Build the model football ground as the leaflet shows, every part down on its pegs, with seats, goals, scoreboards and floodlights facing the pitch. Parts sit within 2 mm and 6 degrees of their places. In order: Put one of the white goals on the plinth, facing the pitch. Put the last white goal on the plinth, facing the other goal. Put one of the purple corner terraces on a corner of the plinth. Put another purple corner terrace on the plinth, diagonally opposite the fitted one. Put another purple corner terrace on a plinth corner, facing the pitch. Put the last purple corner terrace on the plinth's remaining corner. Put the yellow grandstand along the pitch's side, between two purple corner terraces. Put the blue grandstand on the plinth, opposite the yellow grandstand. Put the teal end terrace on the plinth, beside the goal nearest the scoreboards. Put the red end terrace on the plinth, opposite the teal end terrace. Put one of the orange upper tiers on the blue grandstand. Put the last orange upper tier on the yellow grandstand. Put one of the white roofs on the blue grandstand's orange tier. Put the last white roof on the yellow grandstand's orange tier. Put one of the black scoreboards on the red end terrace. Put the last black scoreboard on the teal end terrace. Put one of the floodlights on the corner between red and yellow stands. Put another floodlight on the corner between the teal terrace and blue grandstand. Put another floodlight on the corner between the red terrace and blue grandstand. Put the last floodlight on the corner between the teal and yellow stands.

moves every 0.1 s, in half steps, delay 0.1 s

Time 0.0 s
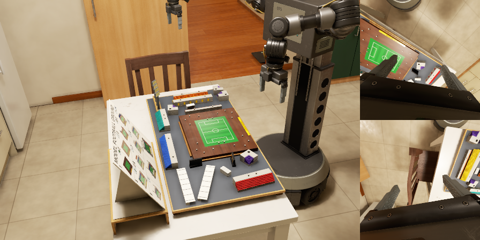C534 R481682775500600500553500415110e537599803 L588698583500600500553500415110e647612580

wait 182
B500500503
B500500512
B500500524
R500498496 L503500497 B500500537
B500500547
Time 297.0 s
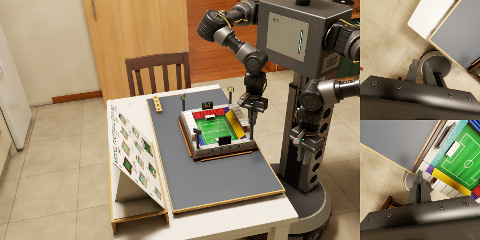C534 R568728578500600500417500555007e526626609 L605727511500600500441500581015e652630485

R500500500500500500510
hold
hold
hold
R500498500
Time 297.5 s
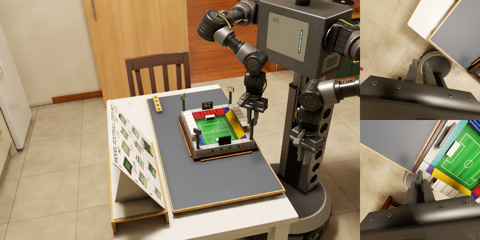C534 R568728577500600500417500555017e527626609 L605727511500600500441500581015e652630485

R501490502
R501478502
R498458501
R493446505500500500540
R480450516500500500540
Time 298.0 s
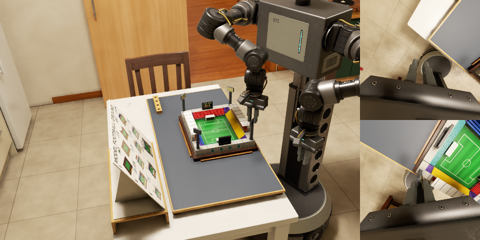C534 R568723577500600499417500555017e526623610 L605727511500600500441500581015e652630485

R462466529500500500540
R431480550500500500540
R409490569502500499540
R397494584502500499537e422484594
R399496590e426484603
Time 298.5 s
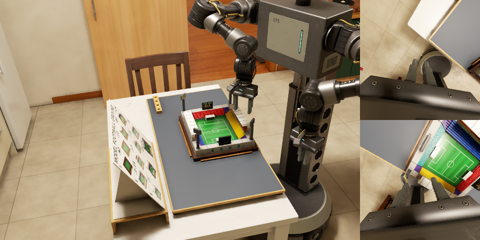C534 R555715586500600499417500555063e515616622 L605728511500600500441500581015e652630485

R405496594e430486613
R409496599e436490619
R414494601
R418494604
R424494610
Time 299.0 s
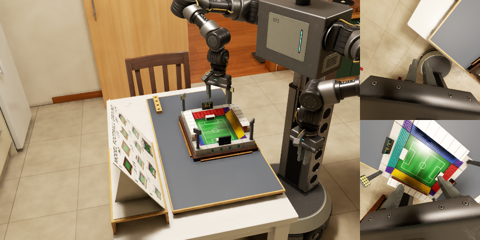C534 R531714610500600499417501555085e497612651 L605727511500600500441500581015e652630485

R428494615e476494638
R434494617
R441494619
R446496621
R451496624
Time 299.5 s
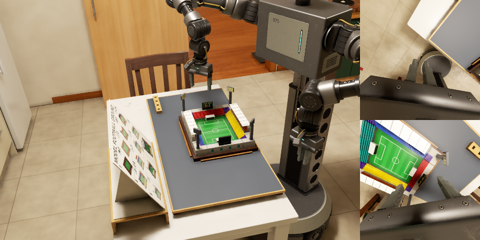C534 R513712639500600499417501555085e491612687 L605727511500600500441500581015e652630485

R456496622e529516643
R464496614e537516631
R473496598e539518614
R481496578
R486498553
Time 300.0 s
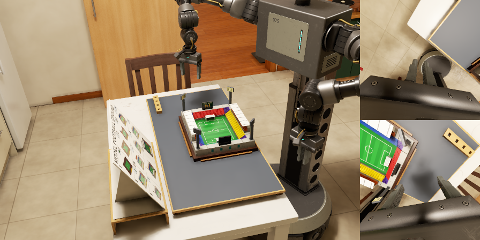C534 R502711668500600499417501555085e498617723 L605727511500600500441500581015e652630485

R491500533
hold
R499498503
hold
hold
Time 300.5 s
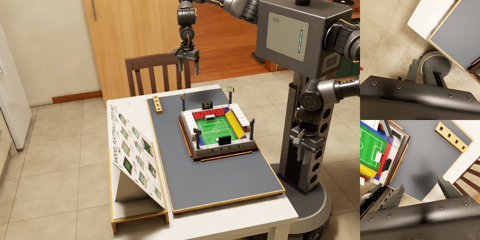C534 R500711676500600500417500555085e502620732 L605727511500600500441500581015e652630485

hold
hold
hold
hold
hold
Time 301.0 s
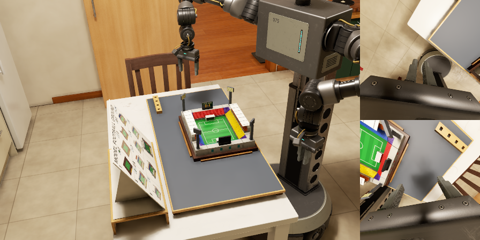C534 R500711676500600500417500555085e502620732 L605727511500600500441500581015e652630485

hold
hold
hold
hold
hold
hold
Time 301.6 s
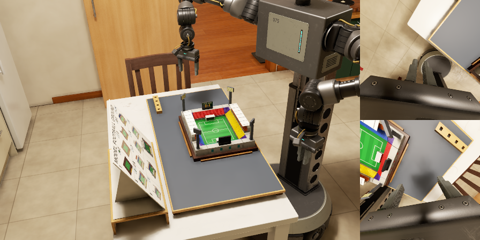C534 R500711676500600500417500555085e502620732 L605727511500600500441500581015e652630485

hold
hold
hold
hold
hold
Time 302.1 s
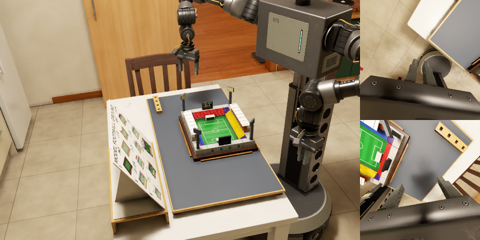C534 R500711676500600500417500555085e502620732 L605727511500600500441500581015e652630485

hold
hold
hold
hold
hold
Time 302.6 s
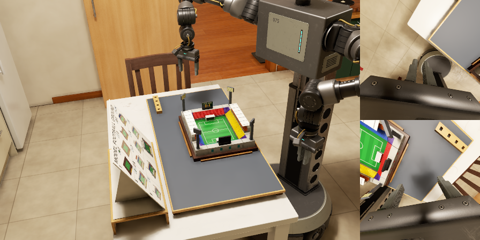C534 R500711676500600500417500555085e502620732 L605727511500600500441500581015e652630485

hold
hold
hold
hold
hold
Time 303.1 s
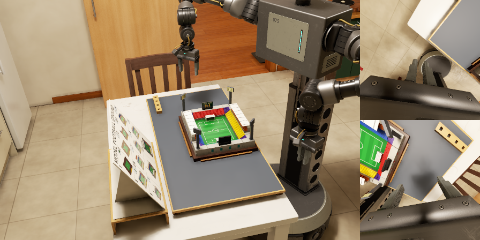C534 R500711676500600500417500555085e502620732 L605727511500600500441500581015e652630485

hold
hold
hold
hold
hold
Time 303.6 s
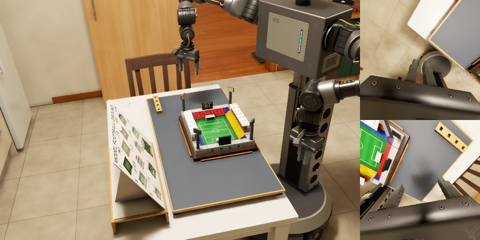C534 R500711676500600500417500555085e502620732 L605727511500600500441500581015e652630485

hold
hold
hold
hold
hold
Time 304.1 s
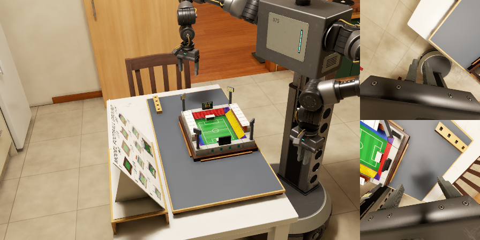C534 R500711676500600500417500555085e502620732 L605727511500600500441500581015e652630485

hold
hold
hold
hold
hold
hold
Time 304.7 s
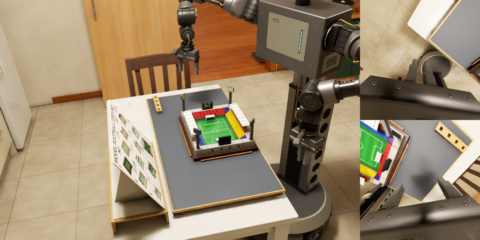C534 R500711676500600500417500555085e502620732 L605727511500600500441500581015e652630485

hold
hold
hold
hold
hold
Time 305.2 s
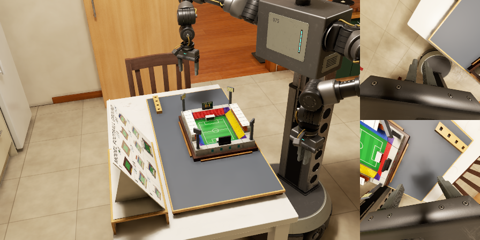C534 R500711676500600500417500555085e502620732 L605727511500600500441500581015e652630485

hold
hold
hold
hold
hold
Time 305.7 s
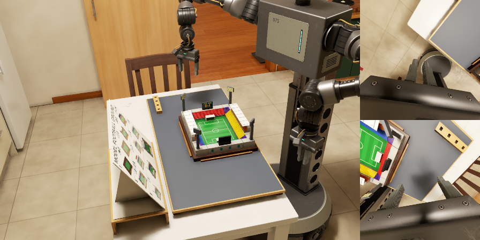C534 R500711676500600500417500555085e502620732 L605727511500600500441500581015e652630485

L500500500500500500540
L500500500500500500540
L500500500500500500540
L500500500500500500540
L500500500500500500540
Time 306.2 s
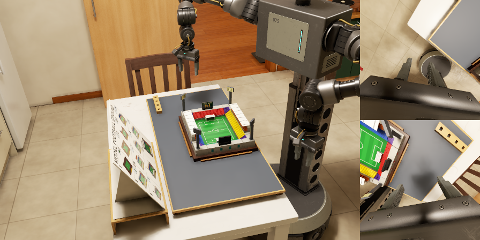C534 R500711676500600500417500555085e502620732 L605727511500600500441500581048e652630485

hold
hold
hold
hold
hold
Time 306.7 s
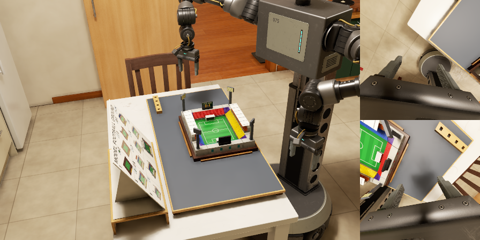C534 R500711676500600500417500555085e502620732 L605727511500600500441500581088e652630485

hold
hold
hold
hold
hold
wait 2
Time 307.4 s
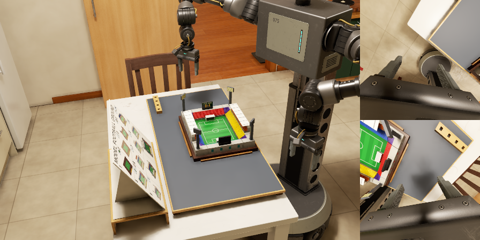C534 R500711676500600500417500555085e502620732 L605727511500600500441500581088e652630485

hold
hold
hold
hold
hold
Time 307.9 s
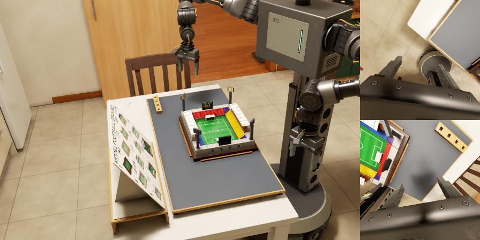C534 R500711676500600500417500555085e502620732 L605727511500600500441500581088e652630485

hold
hold
hold
hold
hold
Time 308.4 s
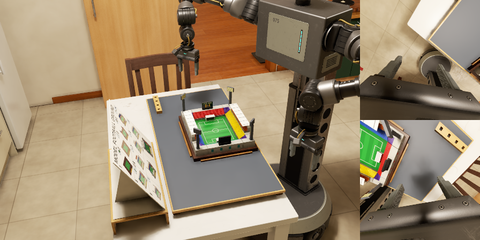C534 R500711676500600500417500555085e502620732 L605727511500600500441500581088e652630485

done
